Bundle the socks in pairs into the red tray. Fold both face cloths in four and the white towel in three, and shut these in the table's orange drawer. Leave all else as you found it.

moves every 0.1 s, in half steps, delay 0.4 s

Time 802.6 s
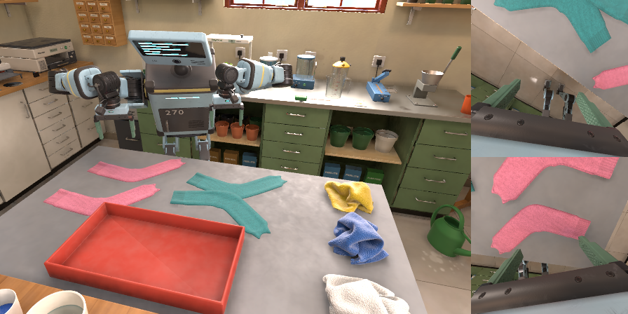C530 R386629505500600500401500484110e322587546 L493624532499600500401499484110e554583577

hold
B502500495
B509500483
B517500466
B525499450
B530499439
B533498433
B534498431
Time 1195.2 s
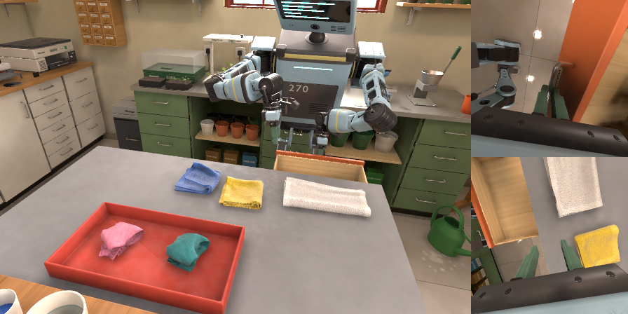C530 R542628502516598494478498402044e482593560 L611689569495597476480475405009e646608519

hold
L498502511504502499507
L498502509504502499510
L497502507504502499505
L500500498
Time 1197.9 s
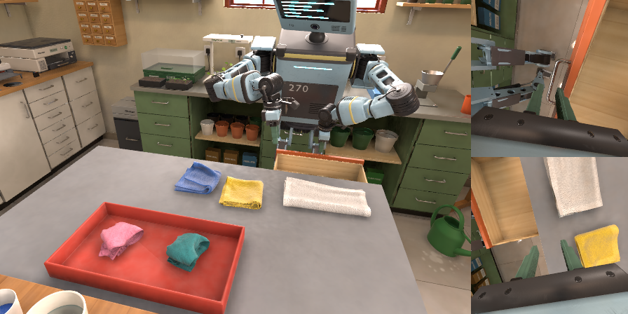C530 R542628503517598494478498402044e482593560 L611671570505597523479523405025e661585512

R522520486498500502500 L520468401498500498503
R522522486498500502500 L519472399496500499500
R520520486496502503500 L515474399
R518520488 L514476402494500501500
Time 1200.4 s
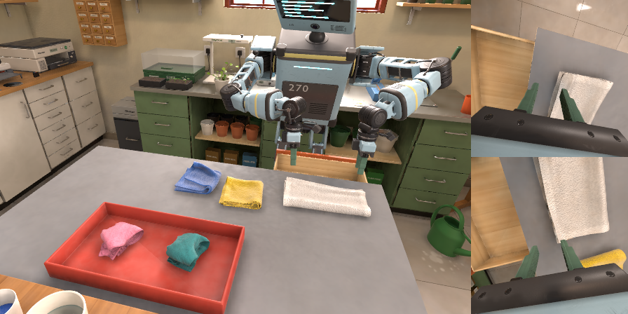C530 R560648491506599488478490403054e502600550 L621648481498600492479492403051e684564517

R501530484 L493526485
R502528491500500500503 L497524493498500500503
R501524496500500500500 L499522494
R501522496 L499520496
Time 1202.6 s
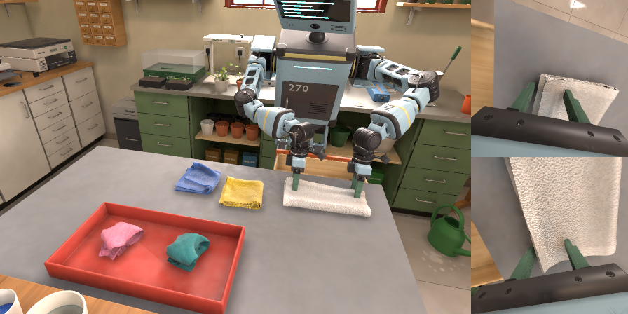C530 R561667481497599486482486403057e514605548 L617665470497599486480486403057e677575514

R500508500 L500506500
R500508500
hold
hold
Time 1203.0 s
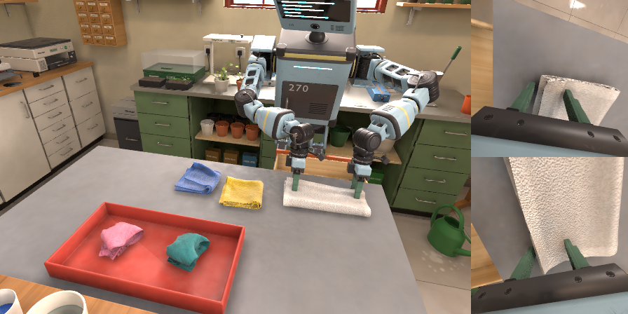C530 R561667481497599486482486403057e514605548 L617665470497599486480485403057e677575514

R500508500500500500493 L500506500502500500493
hold
hold
L500504502502500500497
hold
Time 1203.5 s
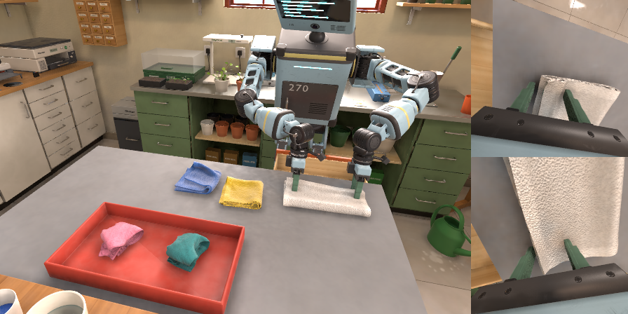C530 R561668481497599486482486403056e515605548 L617665470497599486480485403057e677575514

L500506502
R500508498502500500490 L500506502502500500492
hold
hold
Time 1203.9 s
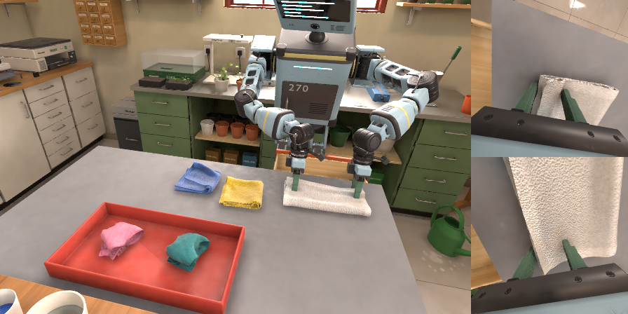C530 R561668481497599486482485403051e515605548 L617665470497599486480485403048e676575514

R501506504
hold
hold
R501508504502500500490 L501506504502500500490
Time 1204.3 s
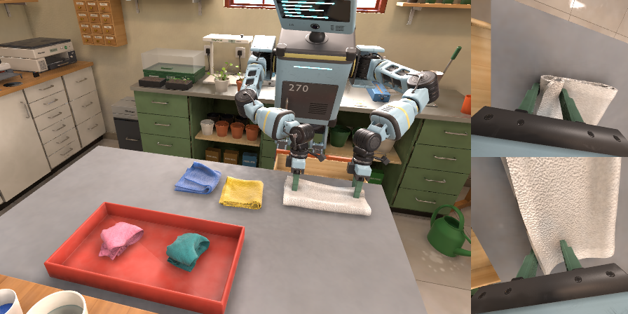C530 R561668480497599486482485403042e515605548 L617665470497599486480485403041e676575514

hold
hold
hold
R501508504502500500490 L501506504502500500490
hold
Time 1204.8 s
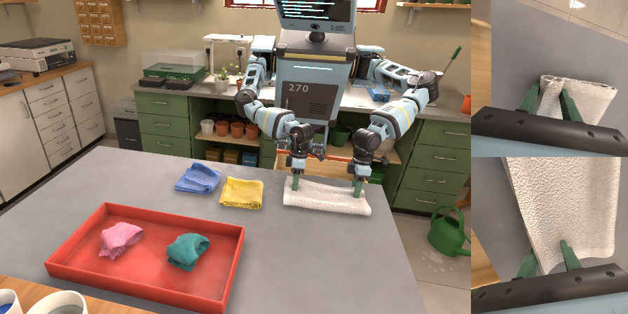C530 R561668480496599485482485403037e515605548 L617665470497599485480485403035e676575514

R499508506504500499500
hold
R501508506504500499490 L503508506504500499490
hold
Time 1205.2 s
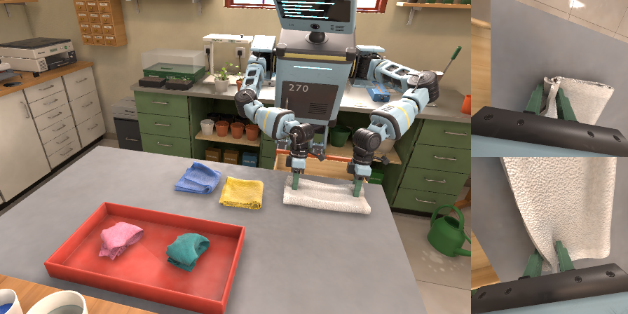C530 R561668480496599484482484403025e515605548 L617665470497599485480485403023e676575514

R501510506504500499491 L503508506504500499492
hold
R499510504504500501492 L503510506502500500494
R499508504502500502492 L503510506502500500494
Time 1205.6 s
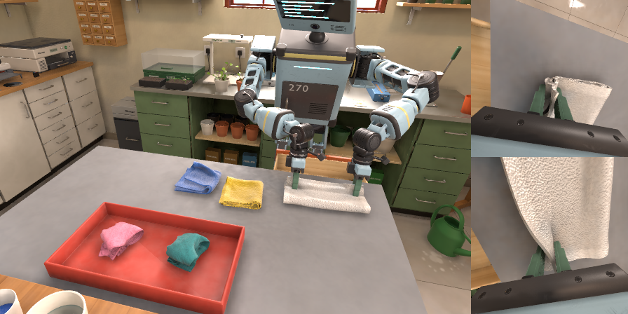C530 R561667480497599485482484403019e514605548 L617665470497599485480485403017e676575514

R499510504502500500492 L503510506504500499495
L503510506504500499495
L503510506504500499495
hold
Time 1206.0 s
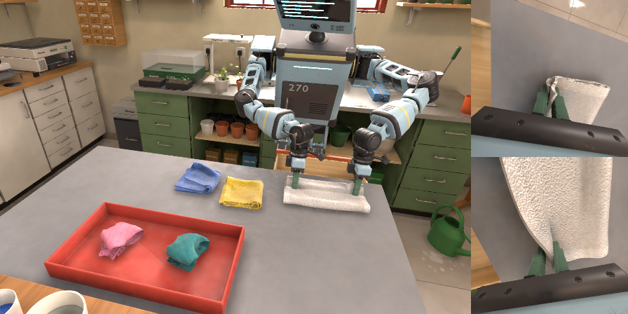C530 R561667480497599485482485403016e515605548 L617665470497599485480485403010e677575514

R501510504504500501500
hold
hold
hold
hold
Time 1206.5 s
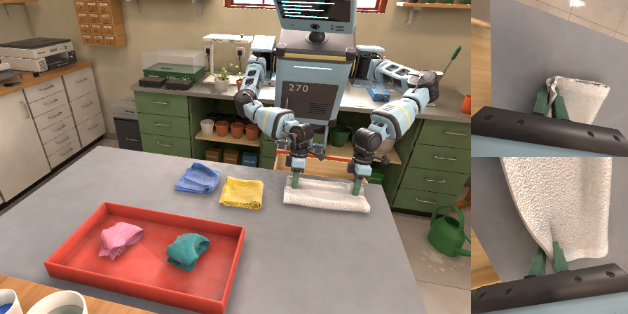C530 R561667480497599484482484403015e514605548 L617665470496599485480485403009e677575514

R499500504506500499500 L503502504
R498492502508500498500 L503492504507500497500
R500484500508502498500 L502484500509498496500e489486498
R500478498508502498500 L499476496508498498500
R500472498508502498500e506478491 L499472496508500498500
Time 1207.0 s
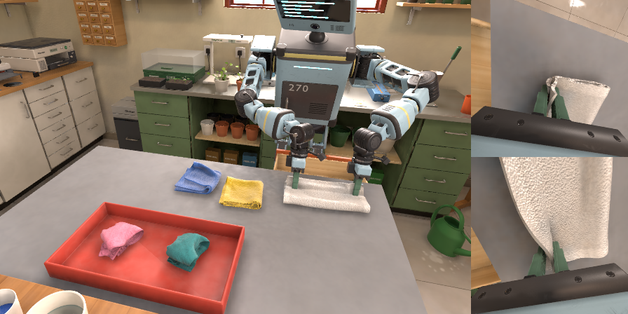C530 R561667480496599485482485403015e515605548 L617665470496599486480485403009e677575514

R499468496509502496500e506474491 L499470496510500498500
R499464496513502493500 L498464492513500495500
R499462496515502491500 L498462490515502495500
R497462496514502489500 L498462492516502497500
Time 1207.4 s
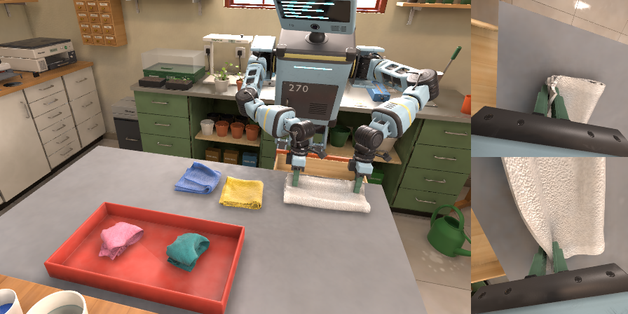C530 R561662480498600492480491402014e516602546 L617660470498600492480492402008e675572514

R499468496512502489500 L499468494516502497500
R499480496507500495500 L499480496
hold
L500500500502500500500
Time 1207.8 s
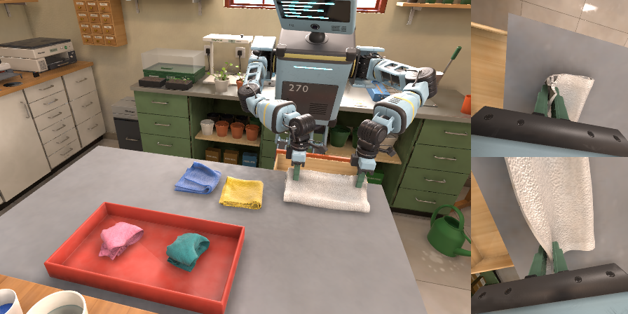C530 R560654479504600502479502402013e519597544 L617652468501600502479502402008e672571513

hold
hold
hold
hold
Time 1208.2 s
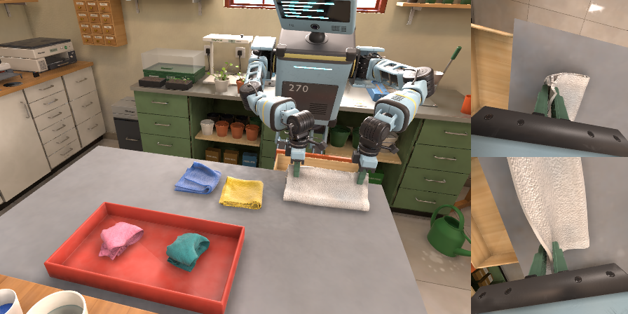C530 R560652479507600505479506403013e520595544 L617649468501600506478507403008e670570513

L502502502
L502504500
hold
hold
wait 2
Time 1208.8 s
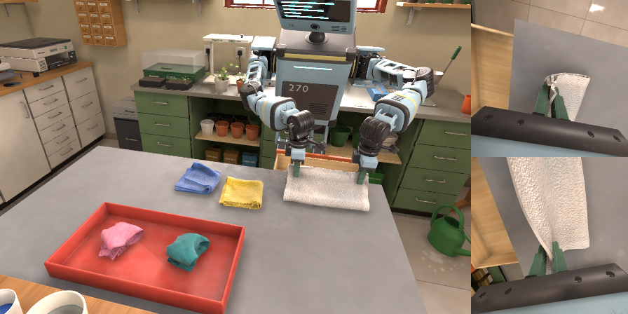C530 R560652479507600505479506403013e520595544 L617649468501600507478507403008e670571513

hold
R502474510 L502474510
R502448522500500498500 L504446520498500500500
R504430530497500496500 L505430526
R504434534497500496500 L506434531
R505450536 L506450533500500500500
R506468542499500496500 L508468539
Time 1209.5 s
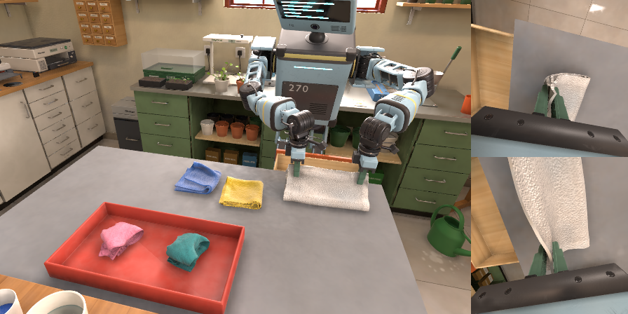C530 R560650479507600505479506403013e519595544 L617648468501600507478507403008e671570513

R508486553e460508514 L512486551e531478514
R511496567501500496500e459514518 L513496565e536480516
R515500577e463520519 L514500575e538486517
R515502577504500497500e469520520 L516500574504500499500e538490517
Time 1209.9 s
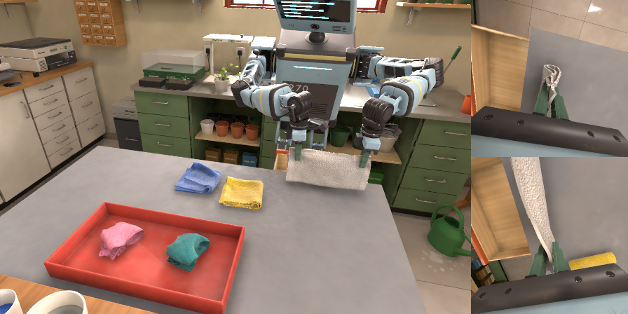C530 R562637486509600503479504402013e511592545 L618634474501600505478505403008e678561516

R513504565504500497500 L514502564
R510508551 L511506549
R508526539504500497500 L509526537504500497500
R506542529 L506542529
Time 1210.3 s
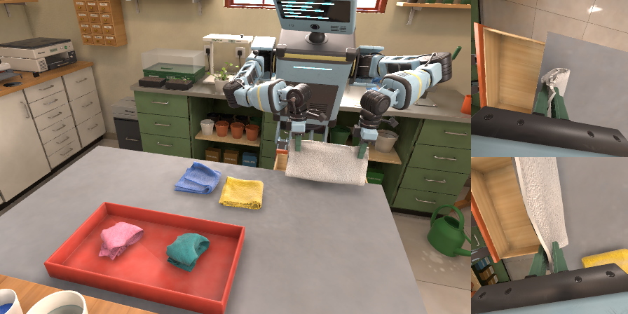C530 R564635499511599502479505402013e502595549 L620633488501600505478505403008e686557519

R505558524 L505560524
R504568520502500500500 L504568520502500500500
R503568516 L505568515e492530491
R502562512502500498500 L502562512502500500500e490524492
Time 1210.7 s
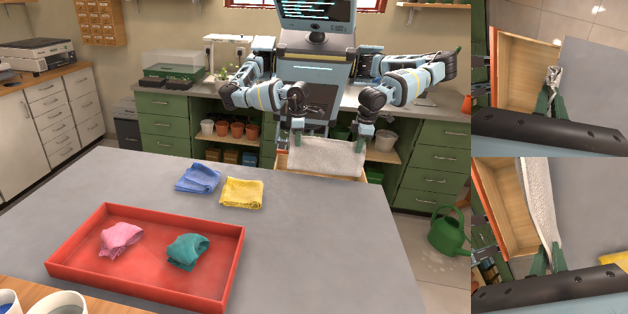C530 R567637511513599504479507403013e498599552 L623635499502600507478507403008e691557521

R502560508502500498500 L502560510e488524492
R499558506 L502558508502500500500
R501556506502500500500 L503556507
R502554508 L504554509502500500500
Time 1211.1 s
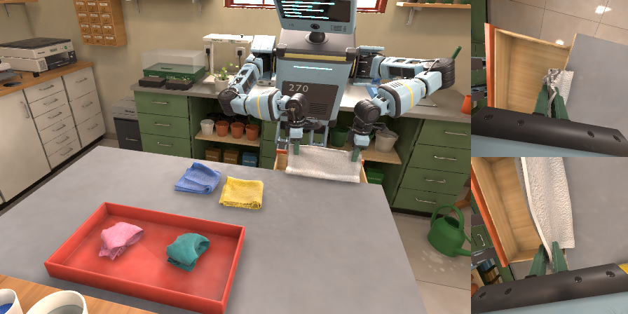C530 R568652516514599506479509403013e497609556 L624650503502600508478509403008e689565519

R503546514504500499500 L505546513502500500500
R504542522 L506542521504500499500
R506538529504500499500 L508538531506500499500
R507536537504500499500 L509536537506500499500
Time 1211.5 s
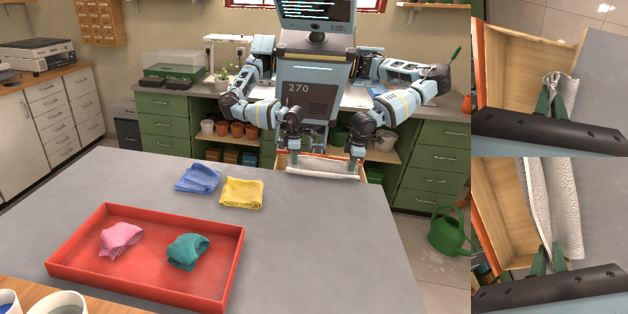C530 R568665518515599507479510403013e498614559 L624662505502599510479510403008e687571518

R508536539504500499500 L510536541506500499500
R508536539506500499500 L510534541e511536506
R507536537e496516513 L510534539506500499500e511538506
R509536535504500499500 L509536535506500499500
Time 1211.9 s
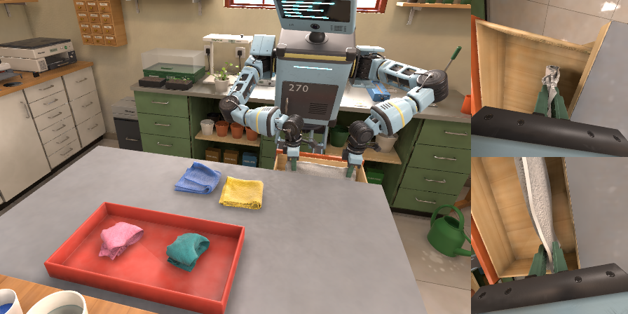C530 R569673522515598510479513403013e498618561 L625670509503599512479513403008e687575517

R506534533504500499500 L509534535506500497500
R506534533506500499500 L507534535506500497500
R506532531506500501500 L506532531
R507532527504500501500 L507532527504500499500
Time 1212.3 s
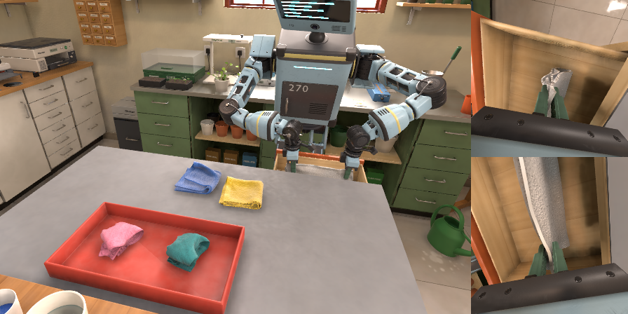C530 R571681531516598513479516403013e497623566 L627679519503599516479517404008e689583519

R507530523504500499500 L507530523504500499500e505528507
R504530520504500499500 L506530521506500499500e508536511
R503530516504500499500 L505530517e504532509
R503528514504500499500 L505528515504500499500
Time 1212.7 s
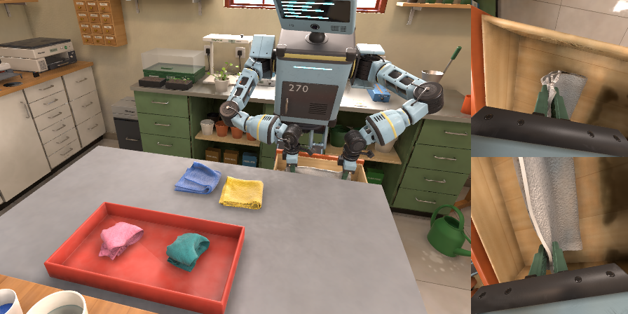C530 R572688538516597516479520404013e498626568 L628685525505598519479519404008e688587519

R502524512504500499500 L502524512
R502522512 L502522510504500499500
R501512506502498500500 L502512508
R500504502
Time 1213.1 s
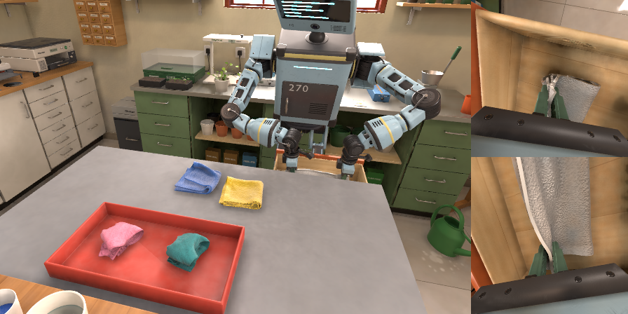C530 R573694542516597519480522405013e499629570 L629692530505597522479523405008e689593520

L502500500
hold
hold
R497486494498502500500 L498486492498500500500
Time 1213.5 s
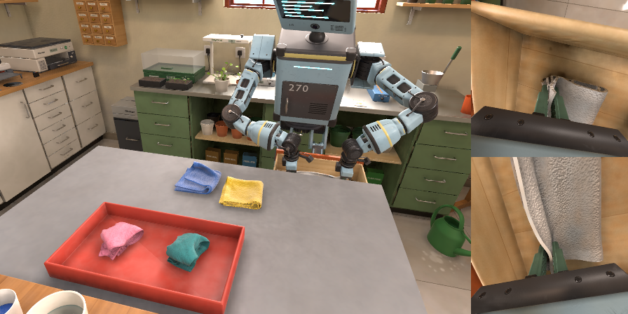C530 R574698544517596521480524405013e500631572 L630696532505597524479524405008e688596521

R495470487 L497470484
R494460481496500501500 L496458480498500500500
R494456479 L496456480498500500500
R494456479496500501500 L496456478498500500500
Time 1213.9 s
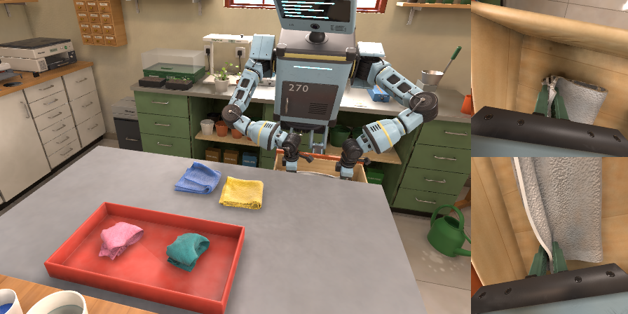C530 R574698544517596522481525405013e500631571 L630696532505597524479524405008e688596521

R493456475494500501500 L495458474496500499500
R492456471494500501500 L492458471496500499500
R492456467494500501500 L491458465496500501500
R491458463494500501500 L492458461494500501500e501470496
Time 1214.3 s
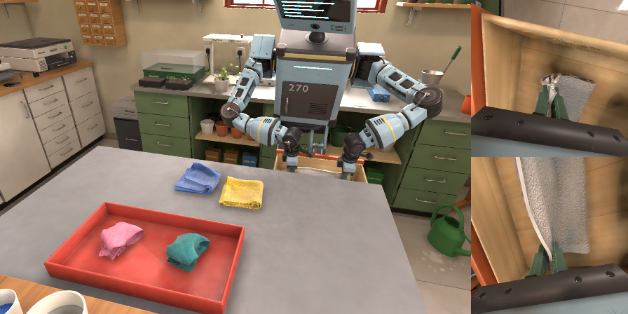C530 R573690540517597519480522405013e498628569 L629687527504598521479522405008e690591521

R492456459494502501500 L492458459494500501500e499468494
R490460461494502501500 L492460459494500501500
R490462461494500501500e497472482 L490462461494500501500
R490464461494500501500 L490464461494500501500
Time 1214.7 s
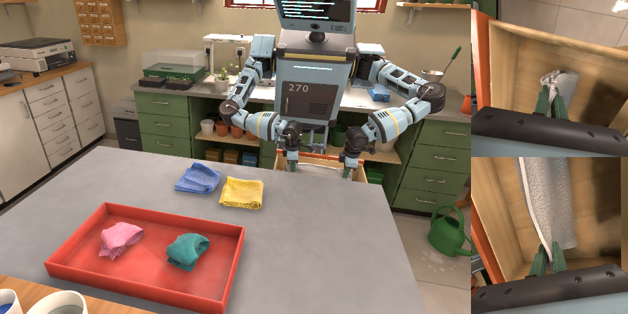C530 R571680533516598515480518404013e497624566 L627678521504598518479519404008e691586520

R491468463494500501500 L493468463494500501500
R491472465494500501500 L493472463494500501500
R491472465 L493474465494500501500
R494474469496500501500 L494478469
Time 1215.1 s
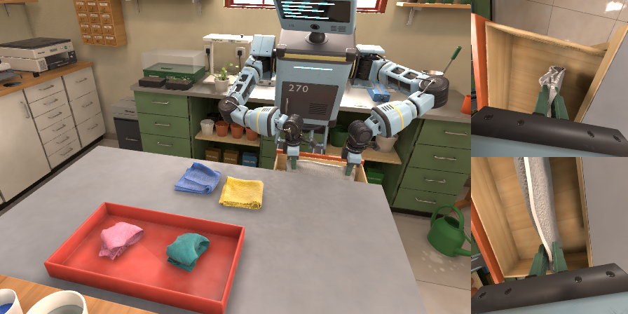C530 R569671524515598510479513403013e497617561 L625668511503599514479514403008e691579519

R495480473496500503500 L494480471496500499500
R495488485 L497488482496500499500
R497496494
hold
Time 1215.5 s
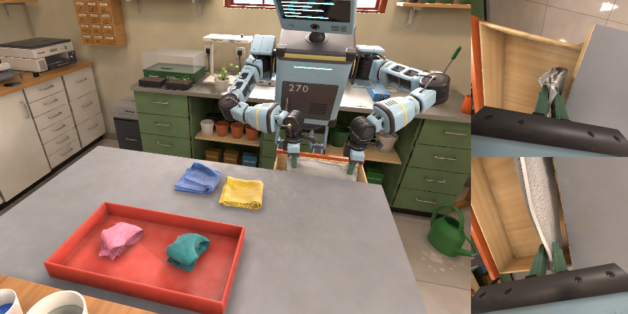C530 R567665517515599507479511403013e497614559 L624663505502599511479511403008e690577519

hold
hold
L500500500
hold
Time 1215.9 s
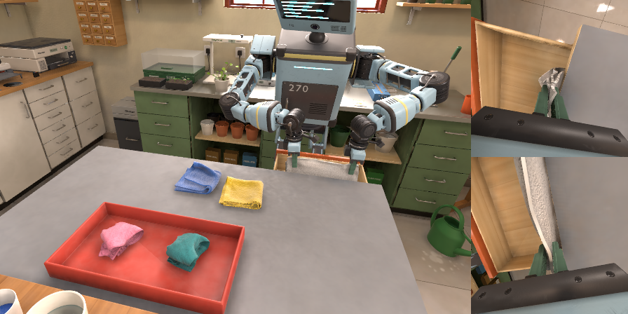C530 R567663514514599506479509403013e498612557 L623661502502600509479509403008e689576518

hold
hold
hold
hold
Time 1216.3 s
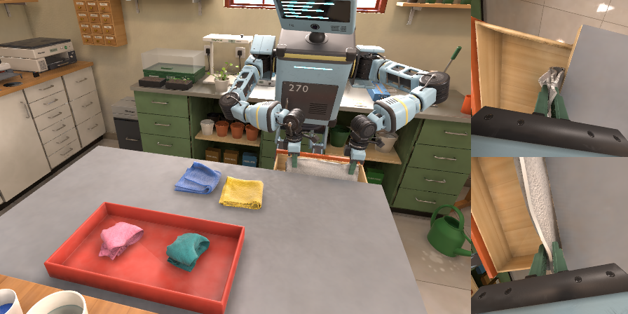C530 R567664514514599506479509403013e498612558 L623661502502600509479509403008e689576518

hold
hold
hold
hold
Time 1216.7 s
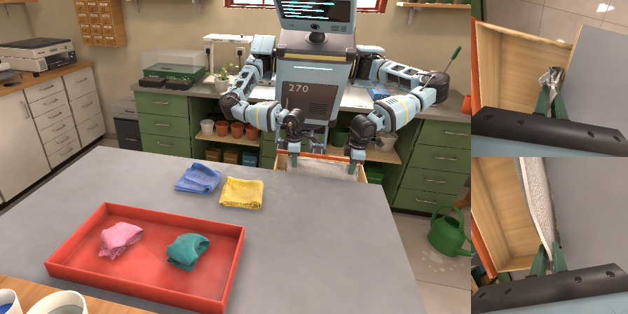C530 R567664514514599506479509403013e498612558 L623661502502600509479509403008e689576518

hold
hold
hold
hold
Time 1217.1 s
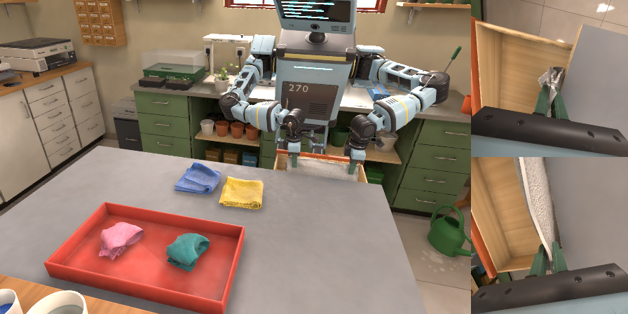C530 R567664514514599506479509403013e498612558 L623661502502600509479509403008e689576518

hold
hold
hold
hold
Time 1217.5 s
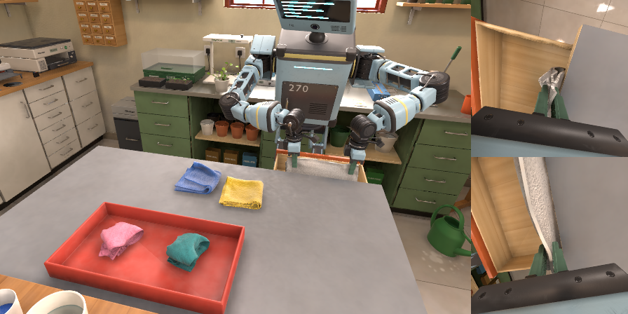C530 R567664514514599506479509403013e498612558 L623661502502600509479509403008e689576518

R500514502498500500500 L503514504498500500500
R501528506496500501500 L503528507
R502536510 L504536509498500500500
R502530512 L502530512496500501500
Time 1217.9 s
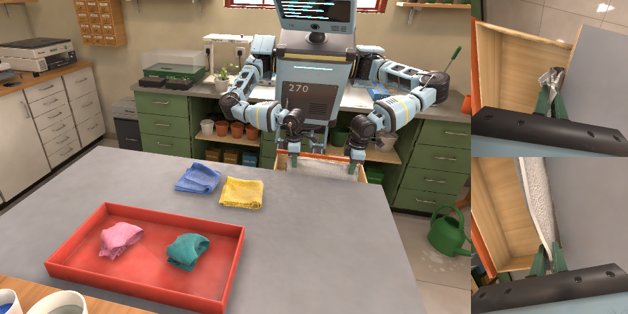C530 R567664514514599506479509403013e498612558 L623661502502600509479509403008e689576518

R504522522 L504522520498500500500
R506512531502500500500 L508512529502500500500
R508506541504500499500 L510506541506500499500e509498504
R511506547508500498500 L511506549508500498500e509498504
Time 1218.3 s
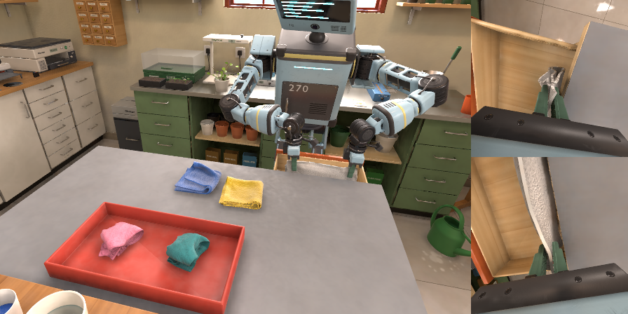C530 R567670516514599505479508403013e498615559 L624668504502600508479508403008e689579518

R511510547508500498500 L511508549508500498500
R509514547508500498500 L511514547508500498500
R509518545508500498500 L511518545506500499500
R508522543508500498500 L511522545508500498500
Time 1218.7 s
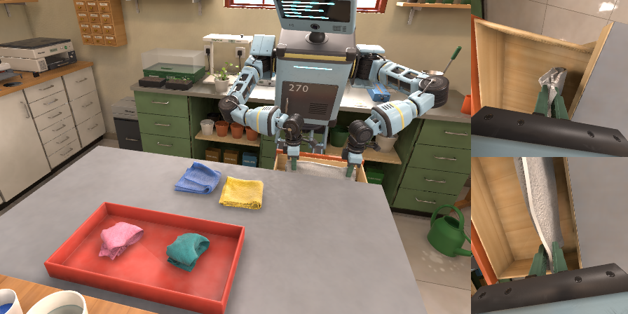C530 R569672523514599507479510403013e497617561 L625670510502599510479510403008e690580519

R510526541506500499500 L510524543507500497500
R510528539506500499500 L510526539507500497500
R507528535508500498500 L509528535506502499500
R506530531508498498500e500512508 L509532535506502499500
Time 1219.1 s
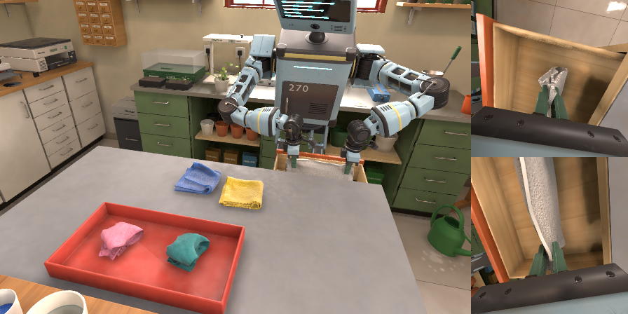C530 R571675533515598513479516403013e496621564 L627673520503599515479515403008e693582520

R506534529506498499500 L508534531506500499500e494516499
R505534527506500499500 L505534527506500499500
R505532524 L507532523504500499500
R504534522504500499500 L507532523504500499500
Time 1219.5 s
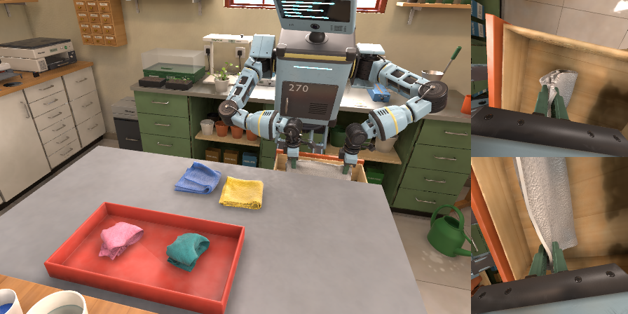C530 R573681541516597517479521404013e496625568 L629679529505598520478520404008e693586521

R506532519504500499500 L506530519504500499500
R503530516504500499500 L503530518504500499500
R503530514504500499500 L503530516504500499500
R502528512504500499500 L505528513504500499500
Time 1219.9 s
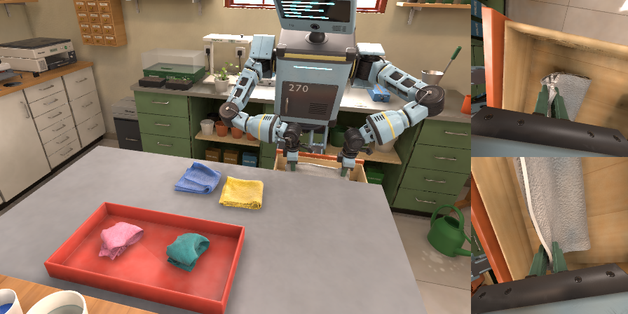C530 R574689547517596521480525405013e497628571 L631687535505597523479524405008e692591521

R502524512 L504524511504500499500
R502520510502500500500 L504520509
R501512506 L501512506
L500504502
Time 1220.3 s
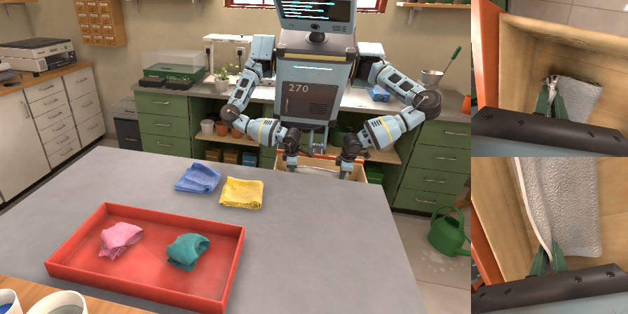C530 R575695550517596524480527406013e498631572 L631693538505597525479526406008e691594521

hold
hold
R500502500
hold
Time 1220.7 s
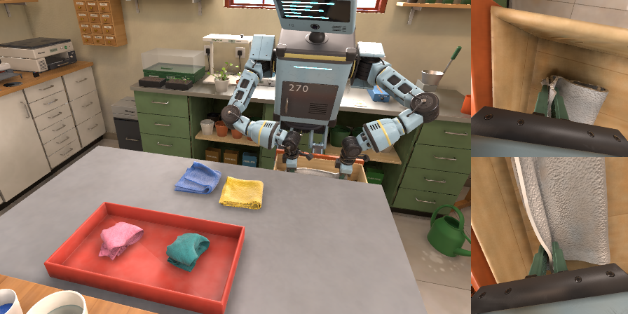C530 R575698552518595525480528406013e499632574 L632696539505596526479527406008e690597522

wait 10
R497484493498500500500 L498484492500500498500
R495468485494500501500 L497468484496500499500
R494458479492500502500 L496458478494500501500
R496454478492500502500 L495456476494500501500e509466496
R495452474492500502500 L495454473494500501500e507464495
R492454471493500503500 L494454471494500501500
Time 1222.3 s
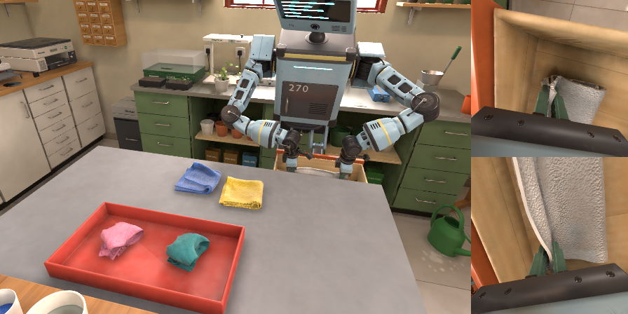C530 R575696551518596524480527406013e499632574 L631694538506596526479526406008e690596522

R492456467492500502500 L494456467492500502500
R490454461490502502500 L490454461490500502500
R488454458490502502500 L489456455490500502500
R489456455490500502500 L489456453490500502500
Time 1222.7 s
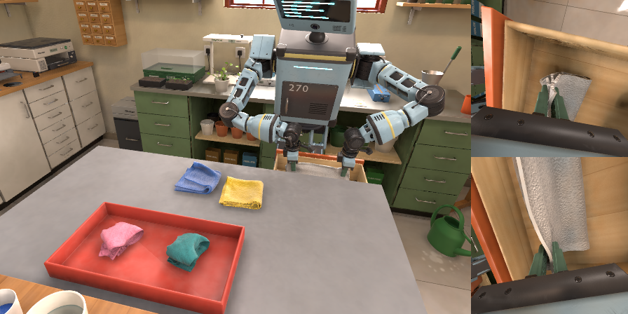C530 R574686545516597518480521404013e496627570 L630683532504598520479521404008e693588521

R489462453490500502500 L491462451490500502500
R489468453490500502500 L491468451490500502500
R489476453490500502500e499474482 L489476451490500502500e493480495
R489482451490502502500 L489484451490500502500e489484494
